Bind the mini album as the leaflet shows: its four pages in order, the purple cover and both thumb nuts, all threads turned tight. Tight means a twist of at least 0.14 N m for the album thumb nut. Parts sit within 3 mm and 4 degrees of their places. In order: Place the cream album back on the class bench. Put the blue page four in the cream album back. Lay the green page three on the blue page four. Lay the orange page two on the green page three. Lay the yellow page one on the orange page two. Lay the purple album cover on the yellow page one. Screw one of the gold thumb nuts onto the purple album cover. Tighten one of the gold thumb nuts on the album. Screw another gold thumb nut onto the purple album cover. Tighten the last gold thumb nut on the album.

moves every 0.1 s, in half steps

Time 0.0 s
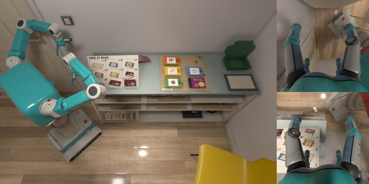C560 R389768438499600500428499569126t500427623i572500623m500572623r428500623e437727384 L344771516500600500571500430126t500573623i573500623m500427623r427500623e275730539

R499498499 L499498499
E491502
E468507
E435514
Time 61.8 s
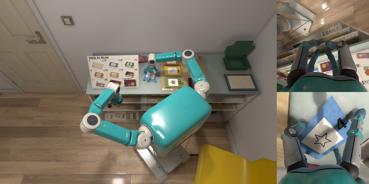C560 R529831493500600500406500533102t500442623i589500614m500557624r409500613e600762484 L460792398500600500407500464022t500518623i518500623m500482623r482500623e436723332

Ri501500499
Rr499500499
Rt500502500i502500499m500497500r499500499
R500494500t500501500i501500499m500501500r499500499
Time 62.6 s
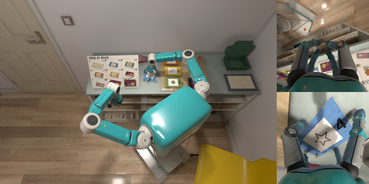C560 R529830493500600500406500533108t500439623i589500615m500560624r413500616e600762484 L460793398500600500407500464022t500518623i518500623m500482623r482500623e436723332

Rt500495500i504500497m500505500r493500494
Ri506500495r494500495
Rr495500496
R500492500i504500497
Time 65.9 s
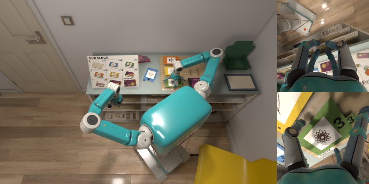C560 R579824468500600500498500400110t500438624i595500610m500561624r407500611e648750475 L460792398500600500407500464022t500518623i518500623m500482623r482500623e436723332

R500518500t500499499i501500499m500502499r498500498e492502505
R500510500500500500500r498500498e496504502
Rr498500498
Rt500499500
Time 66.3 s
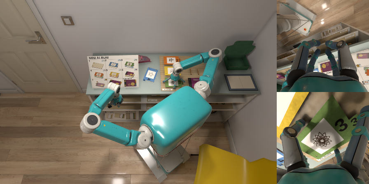C560 R579829468500600500498500400111t500437623i596500609m500562623r409500613e647751476 L460793398500600500407500464022t500518623i518500623m500482623r482500623e436723332

Rm500501500r498500498
Rt500506500m500495500r494500495
Rt500506501i499500501m500494501r495500495
Rt500504500i500500499m500496500r494500495
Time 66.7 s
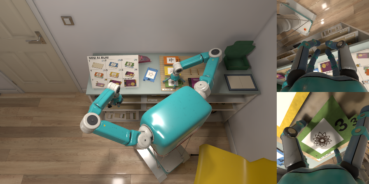C560 R579828468500600500498500400105t500441623i596500609m500559623r407500611e648751476 L460792398500600500407500464022t500518623i518500623m500482623r482500623e436723332

Rt500501501i499500500m500496501r497500497
Rt500502501i497500503m500495501r502500502
Ri498500502r504500504
Rt500504500i497500503r505500504
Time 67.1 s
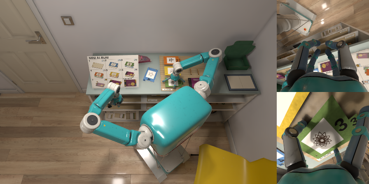C560 R579828468500600500498500400103t500441624i595500610m500557624r405500610e648751476 L460792398500600500407500464022t500518623i518500623m500482623r482500623e436723332

R502494500i496500503m500496500r503500502
R502486500r502500502
R500472498m500495500r503500502
R500462498r504500503
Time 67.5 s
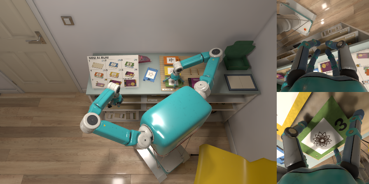C560 R579826468500600500498500400102t500442623i588500616m500557623r409500613e648749475 L460792398500600500407500464022t500518623i518500623m500482623r482500623e436723332

R500464498r502500501
R502472498r502500501
R500484500
R500492500
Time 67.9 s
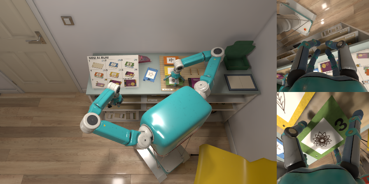C560 R579820468500600500498500400102t500442623i587500616m500557623r413500615e649747474 L460792398500600500407500464022t500518623i518500623m500482623r482500623e436723332

hold
hold
R492498503500508500500
R482498507500520500500
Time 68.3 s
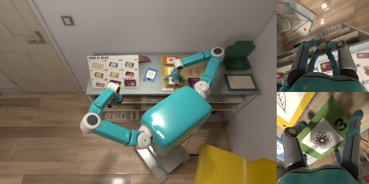C560 R578820468500600500496500400102t500442623i587500616m500557623r413500616e648747475 L461792398500600500407500464022t500518623i518500623m500482623r482500623e436723332

R469496514500534500500
R457494521500548500500
R450494524500554500500
R446496526502558500500
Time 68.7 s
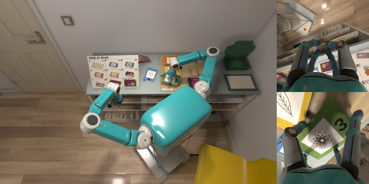C560 R570819473500600500464500407102t500442623i587500616m500557623r413500616e640749479 L460792398500600500407500464022t500518623i518500623m500482623r482500623e436723332

R446498526502558500500
R448498526502558502500e451508516
R448496526502558502500e449504514
R446496526502560500500e445506512
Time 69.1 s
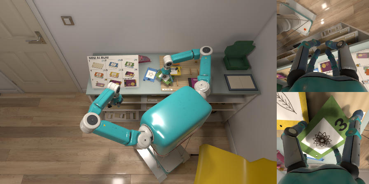C560 R558819479500600500428500431102t500442623i587500616m500557623r413500616e629751482 L460792398500600500407500464022t500518623i518500623m500482623r482500623e436722332

R448498526500560500500
R446498526500558502500
R448498526502558502500
R448498526502558500500
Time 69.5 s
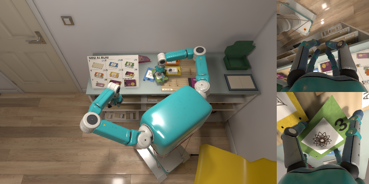C560 R546820485500600500405500469102t500442623i587500616m500557623r413500616e618754484 L460793398500600500407500464022t500518623i518500623m500482623r482500623e436722332

R446502526500558500500
R446506524500558502500
R450506524502556502500e448504498
R454506523502552500500e450504496
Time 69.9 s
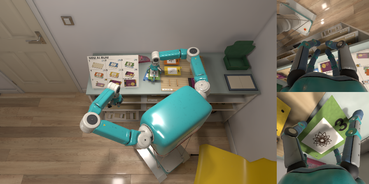C560 R535821489500600499400500507102t500442623i587500616m500557623r413500616e606756484 L460793398500600500407500464022t500518623i518500623m500482623r482500623e436722332

R465506517502540500500
R479504510502524502500
R490498505502512502500
hold
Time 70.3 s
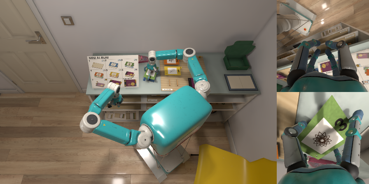C560 R529822493500600500405500533102t500442623i587500616m500557623r413500616e600757484 L460793398500600500407500464022t500518623i518500623m500482623r482500623e436722332

hold
hold
R502502498
R502508498
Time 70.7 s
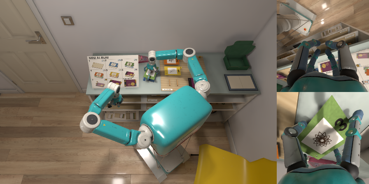C560 R529823493500600500406500533102t500442623i587500616m500557623r413500616e600757484 L460792398500600500407500464022t500518623i518500623m500482623r482500623e436722332

R500512498
R500516500
R502518500
R502518500
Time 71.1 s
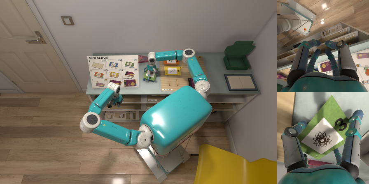C560 R529827493500600500406500533102t500442623i587500616m500557623r413500616e600760483 L460793398500600500407500464022t500518623i518500623m500482623r482500623e436722332

R502516498500500500500
R500514498
R500510500
R502506500
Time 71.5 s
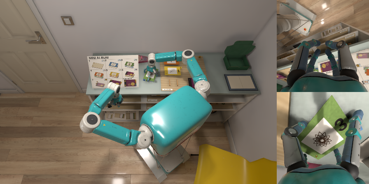C560 R528830493500600500406500533102t500442623i587500616m500557623r413500616e599762483 L460792398500600500407500464022t500518623i518500623m500482623r482500623e436722332

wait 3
Rt500502500i502500499m500498500
R500496498t500499500i501500500m500499500
Rt500498500m500501500
Rt500497500m500503500
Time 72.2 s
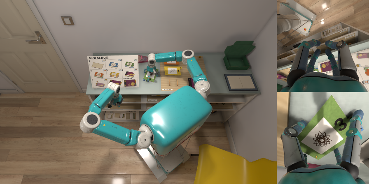C560 R529831493500600500406500533104t500441623i587500616m500558623r413500616e599762483 L460792398500600500407500464022t500518623i518500623m500482623r482500623e436722332

Rt500496500m500504500
Rt500494500i503500498m500507500r497500498
Ri505500496r494500496
Ri507500494r493500495
